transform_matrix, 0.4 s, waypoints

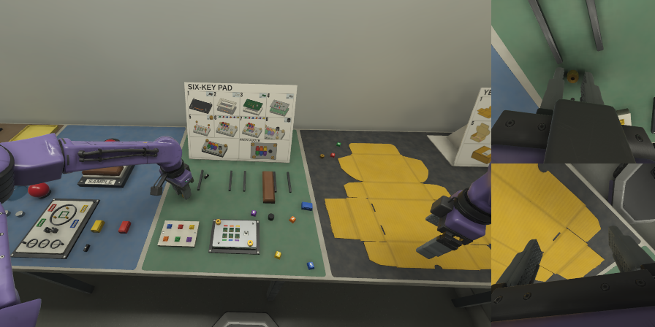R 336 -440 153, 0 0 -100, -77 64 0, 94. L 529 232 23, 0 0 -100, -50 -87 0, 27. Base. Camera 128 2 638, 66 1 -75, 2 -100 0
right matrix: -0.639 -0.769 -0.003 0.336 -0.769 0.639 0.002 -0.440 0.000 0.003 -1.000 0.153; gripper: 0.094
left matrix: 0.865 -0.501 0.002 0.529 -0.501 -0.865 0.001 0.232 0.001 -0.001 -1.000 0.023; gripper: 0.027
base: 0.000 0.000 0.000

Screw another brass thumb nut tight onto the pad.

left matrix: 0.865 -0.501 0.004 0.529 -0.501 -0.865 0.000 0.232 0.003 -0.002 -1.000 0.014
